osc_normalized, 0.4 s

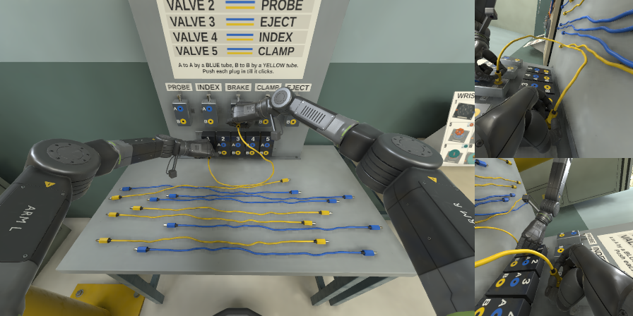R 704 1 210, 59 22 -77, -9 97 21, 3, tips 19 34 106, 18 58 107, 6 45 62, -11 44 56, -22 42 51. L 702 124 53, 62 -20 -76, 6 98 -21, 3, tips 19 -34 105, 19 -59 107, 6 -46 62, -10 -43 55, -22 -42 51. Base. Head 0 38. Camera 111 1 562, 75 0 -66, 0 -100 0

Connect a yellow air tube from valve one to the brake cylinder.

[0.011, -0.002, -0.004, 0.000, 0.000, 0.000, 1.00, 0.003, 0.059, -0.042, 0.012, -0.050, -0.039, 0.000, 0.000, 0.000, 0.000, 0.000, 0.000, 0.000, 0.000, 0.000, 0.009, 0.001, 0.002, -0.002, 0.006, -0.014, 1.00, 0.008, -0.054, -0.034, 0.011, 0.045, -0.035, 0.000, 0.000, 0.000, 0.000, 0.000, 0.000, 0.000, 0.000, 0.000, 0.000, 0.000, 0.000, 0.000, 0.000]
